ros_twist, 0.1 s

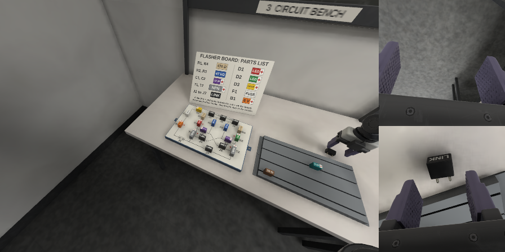R 189 -770 37, 0 0 -100, -92 -40 0, 55. L 526 452 264, 0 0 -100, 64 -77 0, 94. Base. Head -25 52. Camera 228 -32 554, 56 -26 -79, -42 -91 0

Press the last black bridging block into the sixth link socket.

right_twist: {linear: {x: 0.000, y: -0.001, z: -0.077}, angular: {x: 0.00, y: 0.00, z: 0.00}}
right_gripper: {position: 0.047}
left_twist: {linear: {x: 0.000, y: 0.000, z: 0.000}, angular: {x: 0.00, y: 0.00, z: 0.00}}
left_gripper: {position: 0.094}
cmd_vel: {linear: {x: 0.000, y: 0.000}, angular: {z: 0.00}}
head: {pan: 0.00, tilt: 0.00}
